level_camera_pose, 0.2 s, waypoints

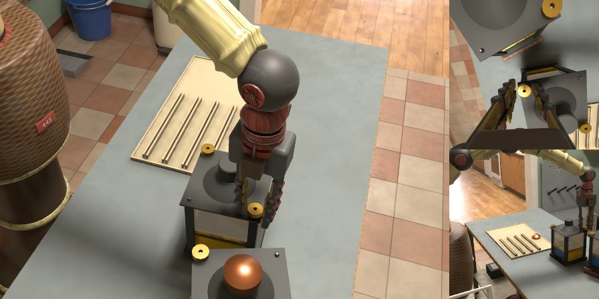R 68 684 516, 1 100 0, -92 1 40, 36. Base. Camera 881, 2 72 69, 100 -2 0
R517671379501600500408501540036 B500500500

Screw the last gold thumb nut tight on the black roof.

R517671379500600499400500493036
